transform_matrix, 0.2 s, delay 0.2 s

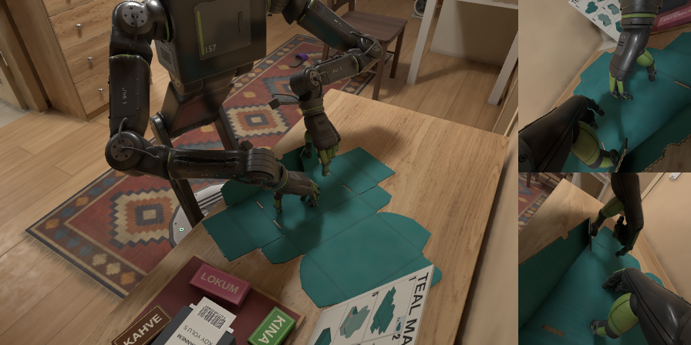R 467 -39 17, -4 0 -100, 9 100 0, 68, tips 14 9 124, 20 85 125, 2 99 124, -12 90 122, -28 92 108. L 417 84 58, 0 -1 -100, -99 15 -1, 45, tips 12 -6 123, 15 -89 124, 6 -44 74, -10 -40 66, -21 -39 59. Base. Camera 1005 -491 752, -62 41 -67, 57 82 -3
right matrix: -0.995 0.087 -0.039 0.467 0.087 0.996 0.002 -0.039 0.039 -0.002 -0.999 0.017; gripper: 0.068; thumb: 0.014 0.009 0.124; index: 0.020 0.085 0.125; middle: 0.002 0.099 0.124; ring: -0.012 0.090 0.122; little: -0.028 0.092 0.108
left matrix: -0.152 -0.988 0.004 0.417 -0.988 0.152 -0.014 0.084 0.013 -0.006 -1.000 0.058; gripper: 0.045; thumb: 0.012 -0.006 0.123; index: 0.015 -0.089 0.124; middle: 0.006 -0.044 0.074; ring: -0.010 -0.040 0.066; little: -0.021 -0.039 0.059
base: 0.000 0.000 0.000

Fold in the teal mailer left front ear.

right matrix: -0.995 0.080 -0.061 0.461 0.082 0.996 -0.036 -0.044 0.058 -0.041 -0.997 0.000; gripper: 0.071; thumb: 0.015 0.006 0.124; index: 0.021 0.088 0.126; middle: 0.004 0.094 0.125; little: -0.027 0.092 0.108
left matrix: -0.264 -0.964 0.035 0.442 -0.965 0.263 -0.021 0.090 0.011 -0.040 -0.999 0.079; gripper: 0.046; thumb: 0.014 -0.005 0.123; little: -0.022 -0.038 0.060
